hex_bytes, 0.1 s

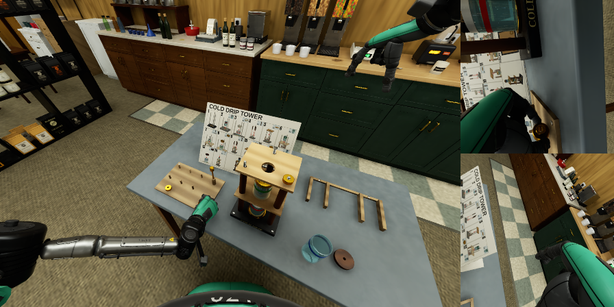R 370 179 455, 12 99 3, -32 1 95, 95, tips 15 -9 124, 24 102 126, 6 102 126, -10 40 66, -21 39 60. L -113 621 319, -44 60 67, -83 1 -56, 12, tips 16 -28 124, 15 -66 125, 7 -44 65, -10 -42 58, -21 -41 53. Base. Head 0 43. Camera 1388, 0 72 70, 100 0 0

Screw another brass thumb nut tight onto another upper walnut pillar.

800800800800800800013800800800800800800800800800800800800800800800802804811800800800FFF800800800800800800800800800800800800800800800800800800800800
